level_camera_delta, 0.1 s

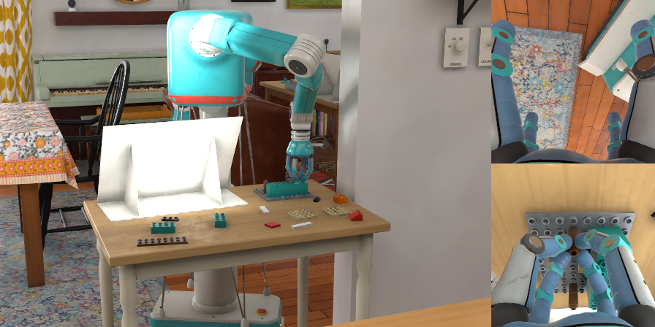R 171 551 2126, -2 100 -2, -45 -2 -89, 10, tips 0 -11 122, 11 0 123, 0 13 122, -12 0 122. L -210 863 2716, 7 100 -4, 95 -8 -31, 126, tips 0 73 123, 73 0 123, 0 -73 123, -73 0 123. Base. Camera 1339, 0 23 97, 100 0 0

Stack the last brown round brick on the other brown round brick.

R500503500500500500490t499511494i482502490m498482489r520502488 L500500500500500500500 B500500500
